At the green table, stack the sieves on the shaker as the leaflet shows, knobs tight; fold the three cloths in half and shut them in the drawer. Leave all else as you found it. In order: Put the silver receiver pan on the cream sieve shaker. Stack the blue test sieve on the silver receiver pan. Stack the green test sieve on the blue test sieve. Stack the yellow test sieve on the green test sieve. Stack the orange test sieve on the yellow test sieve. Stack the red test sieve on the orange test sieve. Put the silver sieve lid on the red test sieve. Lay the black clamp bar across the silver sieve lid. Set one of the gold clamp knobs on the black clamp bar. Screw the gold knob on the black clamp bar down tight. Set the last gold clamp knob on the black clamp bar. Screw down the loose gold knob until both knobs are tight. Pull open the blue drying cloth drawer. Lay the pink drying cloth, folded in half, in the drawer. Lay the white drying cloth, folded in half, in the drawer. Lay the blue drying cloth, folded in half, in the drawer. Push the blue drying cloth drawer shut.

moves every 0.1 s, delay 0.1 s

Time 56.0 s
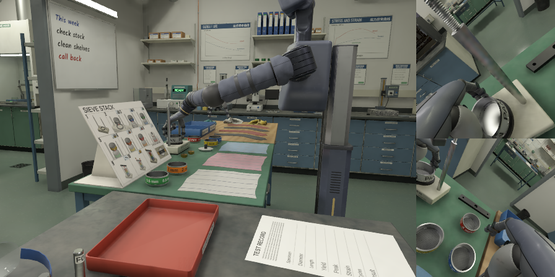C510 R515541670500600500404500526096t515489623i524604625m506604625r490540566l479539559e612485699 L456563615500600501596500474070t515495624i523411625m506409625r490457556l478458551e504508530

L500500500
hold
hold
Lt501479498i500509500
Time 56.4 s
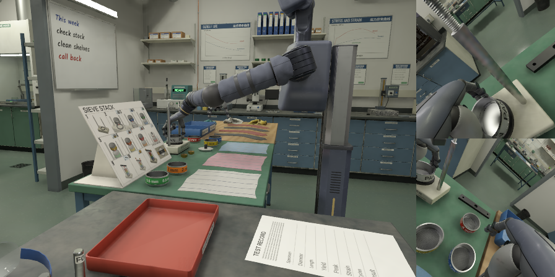C510 R515542670500600500404500526096t515489623i524604625m506604625r490540566l479539559e612485699 L456563615500600500596500474070t515495624i523411625m506409625r490457556l478458551e504508530

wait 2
Lt502480499
Lt502482499i499508500m500509499
L501501500t502483500i499507501m500508500
L500502500t501484500m500507500
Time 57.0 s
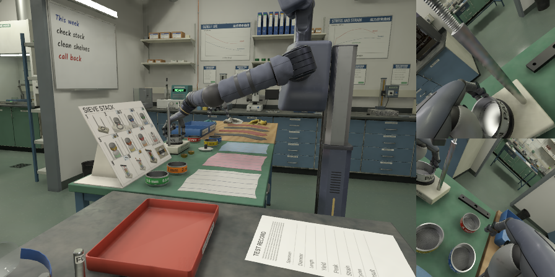C510 R515542670500600500404500526096t515489623i524604625m506604626r490540566l479539559e612485699 L456563615500600500596500474070t515495624i524411625m506408625r490457556l478458551e504508530

L500503500t501485500i499507500
Lt501482499i499508500m500509499
Lt502477498i499511500m500511499
hold
Li499510500
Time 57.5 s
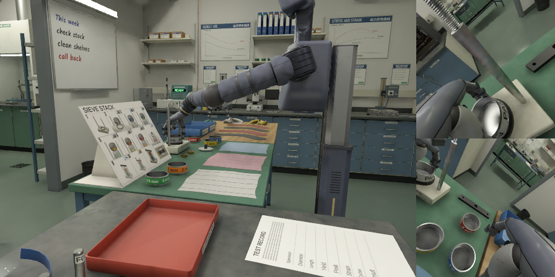C510 R515542670500600500404500526096t515489623i524604625m506604625r490540566l479539559e612485699 L456563615500600501596500474070t515495624i524411625m505408625r490457556l478458551e504508530

Lt502479499m500510499
Lt502480499i499509500
Lt502482499m501509499
Li499508500
Lt502483500m501508500
L500503499m500508500
Lt501484500i500507501
L499503499t501482499i499508500
L499503498t502479498i499510500m500510499
L499503498t502477498i499511500m500511499
hold
Lt501479499i499510501
Lt501481499i499509500m500510499
Lt501482499m500509500
hold
L499503498i499508500
Lt501483500
Lm500508500
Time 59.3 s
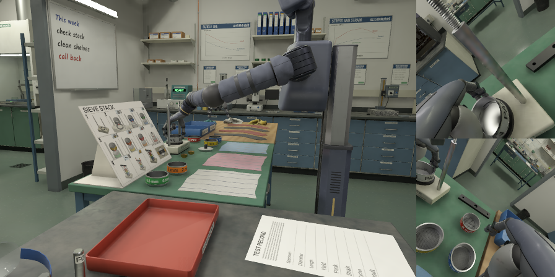C510 R515542670500600500404500526096t515489623i524604625m506604626r490540566l479539559e612485699 L456563614500600501596500473070t516495624i524410625m506408625r490457556l478458551e504508530

Lt500484500
L498503497t500482499m501509499
Lt501479498i499510500m500510499
L498502497t501478498m500511499
L499500496t499478498
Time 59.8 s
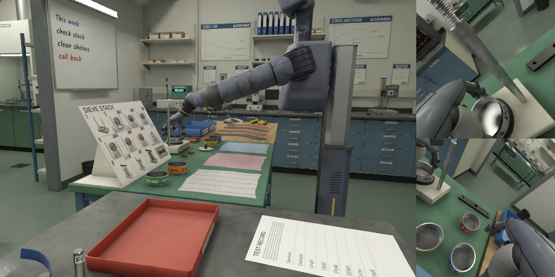C510 R515542671500600500404500526096t515489623i524604625m506604625r490540566l479539559e612485699 L456563614500600501596500473070t517495624i524410625m506408625r490457556l478458551e504508530

Lt499480499m500510500
Lt498482499i499509501m500509500
Lt498484500
Lt498484499i499509500
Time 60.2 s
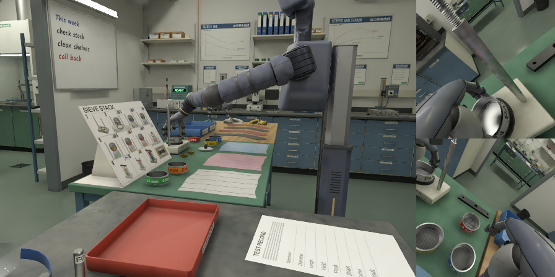C510 R515542671500600500404500526096t515489623i524604625m506604625r490540566l479539559e612485699 L456563614500600501596500473070t517494624i524410625m506408625r490457556l478458551e504508529

Lt498482499
Lt498477498i498512500m500512499
hold
L500500499500500500500t498478498i498511500m500511499
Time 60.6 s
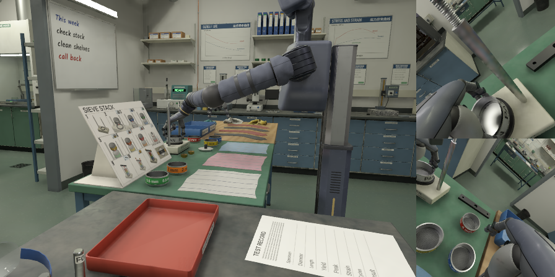C510 R515542671500600500404500526096t515489623i524604625m506604625r490540566l479539559e612485699 L456563614500600501596500473070t517494624i524410625m506408625r490457556l478458551e504508529

hold
hold
hold
L500499500
hold
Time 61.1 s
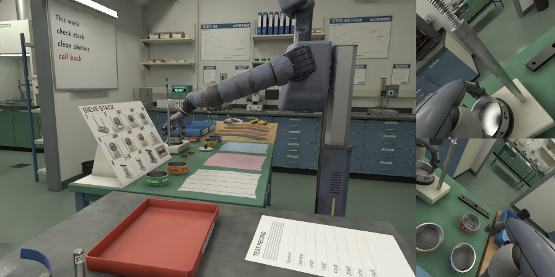C510 R515542671500600500404500526096t515489623i524604625m506604626r490540566l479539559e612485699 L456563614500600501596500473070t515494624i524410625m506408625r490457556l478458551e504508529

L500500499
hold
Lt501479498
R499502500 Lt500490500i500505500m500505500
R499506500 Lt500501500i500499500m500499500
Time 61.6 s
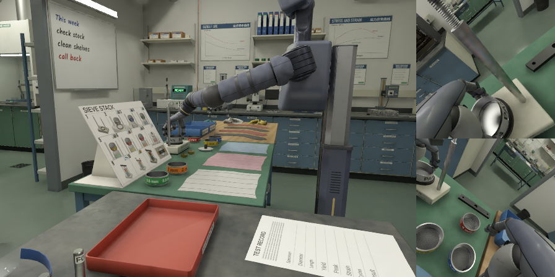C510 R515542671500600500404500526096t515489623i524604625m506604625r490540566l479539559e612485699 L456563614500600501596500473070t515494624i524410625m506408625r490457556l478458551e504508529

R497512500 Lt500502500i500498500m500498500
R495519501 Lt500503500i500497500m500497500
R494524502 Lt500503500i500497500m500497500
R494526502 Lt500510500i500492500m500492500r500501502l500501501
